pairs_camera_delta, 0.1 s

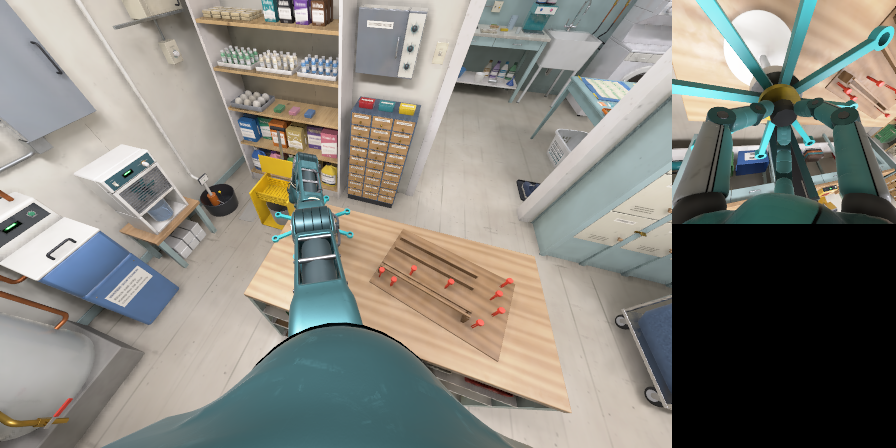R -92 -26 853, 24 72 66, 81 23 -54, 28, tips 0 -22 152, 19 11 151, -19 11 151. Base. Head 3 52. Camera 1713, 0 -62 -79

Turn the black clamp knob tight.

position x=+1 y=+0 z=+2 rotation rx=+0.5 ry=+15.0 rz=+19.0 grip=-15 thumb thumb_x=+0 thumb_y=+21 thumb_z=-11 index index_x=-22 index_y=-15 index_z=-14 middle middle_x=+22 middle_y=-14 middle_z=-14 | head pan=-0.1 tilt=+0.0
